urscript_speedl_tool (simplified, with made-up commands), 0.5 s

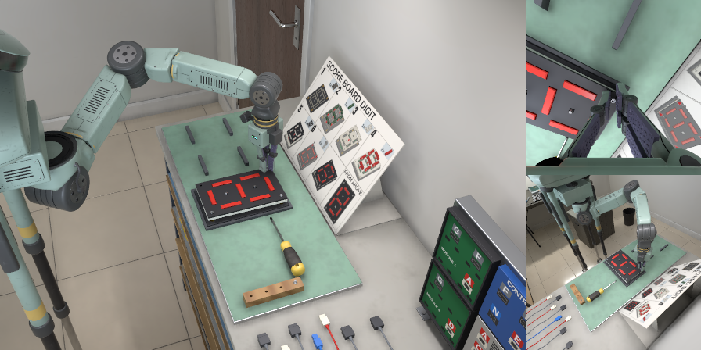R 10 1049 1200, 0 100 1, 68 -1 73, 8. Base. Camera 1115, 0 67 74, 100 0 0

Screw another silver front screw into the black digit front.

speedl(in_tool([-0.008, 0.012, 0.000, 0.00, 0.00, 2.22]), a=5)
rq_move(255)
set_base([0.000, 0.000, 0.000])
